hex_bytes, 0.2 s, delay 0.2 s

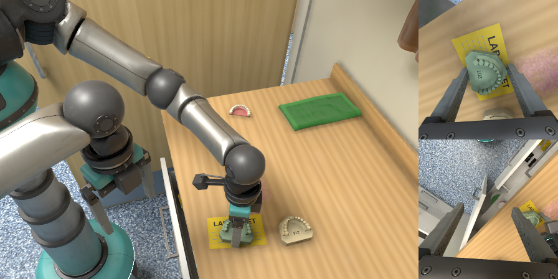R -136 496 294, 0 100 0, 66 0 75, 80. L 62 681 356, 0 100 1, 14 -1 99, 63. Camera 700, 0 74 67, 100 0 0

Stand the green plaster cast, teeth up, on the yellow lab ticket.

800800800800800800000800800800800800800000
